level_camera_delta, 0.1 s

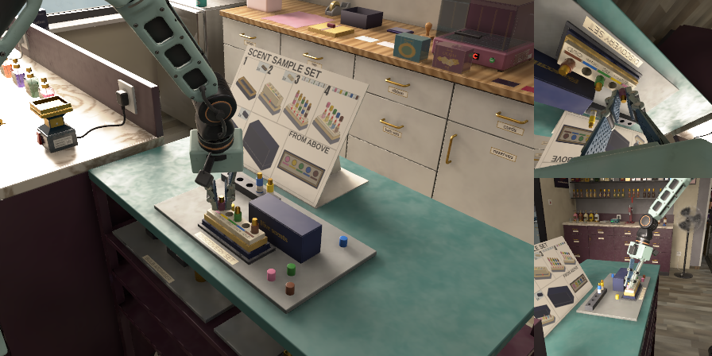R -91 566 888, -1 93 36, -100 1 -6, 15. Camera 645, 0 50 87, 100 -1 0

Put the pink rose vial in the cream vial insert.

R500500500500500500513
